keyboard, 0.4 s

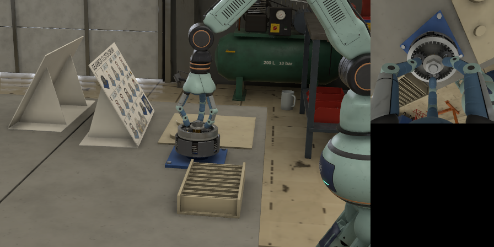R 45 527 1753, -1 100 0, 96 1 27, 51, tips 0 -33 147, 29 16 147, -28 18 146. Base. Camera 644, 0 29 96, 100 -1 0

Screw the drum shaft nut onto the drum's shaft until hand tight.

> a1 r38 x1
